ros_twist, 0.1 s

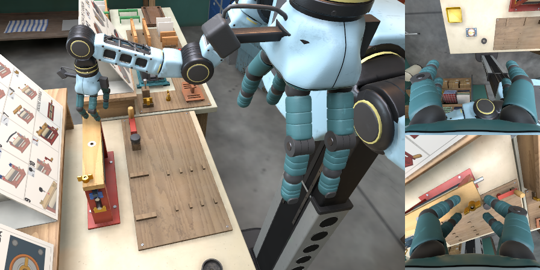R 528 -286 1016, 0 -1 -100, -40 -92 0, 39, tips 19 -28 131, 19 27 131, -19 28 131, -19 -29 131. L 272 281 1418, 0 0 -100, 0 -100 0, 112, tips 19 66 131, 19 -66 131, -19 -66 131, -19 66 131. Base. Camera 418 487 1636, -21 -69 -69, -97 22 7

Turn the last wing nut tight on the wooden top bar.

right_twist: {linear: {x: 0.030, y: 0.008, z: -0.009}, angular: {x: -0.01, y: -0.04, z: 1.74}}
right_gripper: {position: 0.039}
right_thumb: {thumb_x: 0.000, thumb_y: 0.000, thumb_z: 0.000}
right_index: {index_x: 0.000, index_y: 0.000, index_z: 0.000}
right_middle: {middle_x: 0.000, middle_y: 0.000, middle_z: 0.000}
right_ring: {ring_x: 0.000, ring_y: 0.000, ring_z: 0.000}
left_twist: {linear: {x: 0.000, y: 0.000, z: 0.000}, angular: {x: 0.00, y: 0.00, z: 0.00}}
left_gripper: {position: 0.112}
left_thumb: {thumb_x: 0.000, thumb_y: 0.000, thumb_z: 0.000}
left_index: {index_x: 0.000, index_y: 0.000, index_z: 0.000}
left_middle: {middle_x: 0.000, middle_y: 0.000, middle_z: 0.000}
left_ring: {ring_x: 0.000, ring_y: 0.000, ring_z: 0.000}
cmd_vel: {linear: {x: 0.000, y: 0.000}, angular: {z: 0.00}}
